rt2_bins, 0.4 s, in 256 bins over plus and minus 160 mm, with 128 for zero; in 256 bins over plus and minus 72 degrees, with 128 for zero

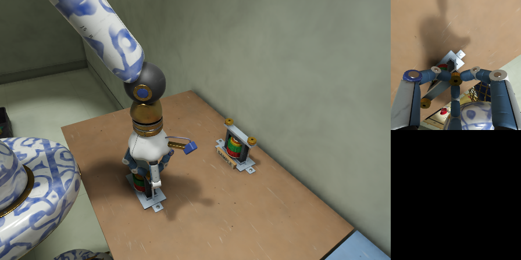R 370 -112 951, -1 -1 -100, -96 -27 1, 20, tips 0 -18 132, 16 9 132, -16 8 132. Base. Camera 216 -487 1430, 45 63 -64, 84 -54 6

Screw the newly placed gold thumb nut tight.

0 128 128 129 128 128 139 214 128 122 131 135 134 133 118 131 134 128 128 128
